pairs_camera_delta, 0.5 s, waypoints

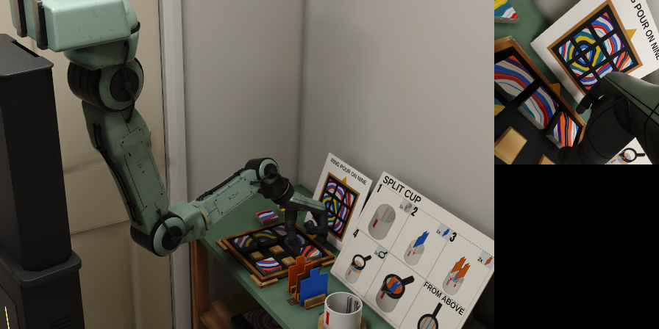R 167 212 2086, 15 97 19, 85 -23 47, 41, tips 19 16 149, 20 101 150, 8 53 88, -13 48 78. Camera 1962, 1 -90 -44

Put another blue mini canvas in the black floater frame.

position x=-1 y=-7 z=-3 rotation rx=+1.7 ry=-27.1 rz=-11.5 grip=-2 thumb thumb_x=+0 thumb_y=-1 thumb_z=+0 index index_x=+0 index_y=-5 index_z=+0 middle middle_x=+0 middle_y=+0 middle_z=+1 ring ring_x=+0 ring_y=+0 ring_z=+2
